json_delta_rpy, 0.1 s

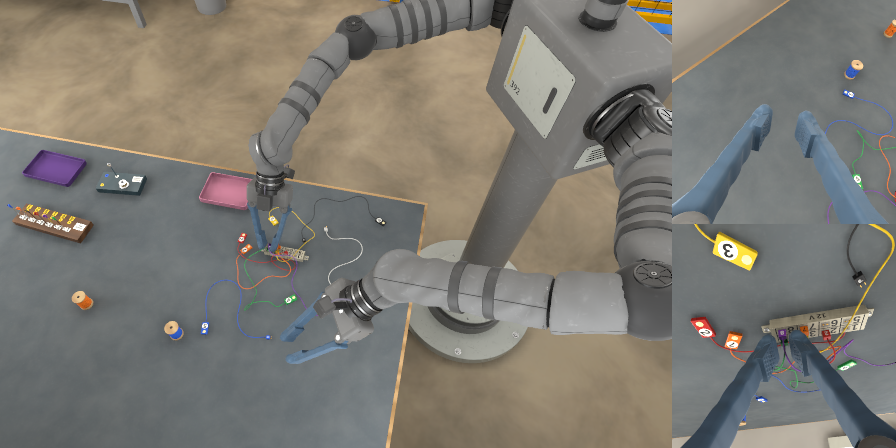R 722 -2 35, 24 39 -89, -85 53 0, 13. L 732 319 186, 77 0 -64, 0 -100 0, 26. Camera 730 610 1016, -16 -52 -84, -95 31 -2

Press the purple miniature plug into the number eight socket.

{"right": {"position": {"x": -0.3, "y": -0.4, "z": 1.6}, "grip": 0.13}, "left": {"position": {"x": 0.0, "y": -0.1, "z": 0.0}}}
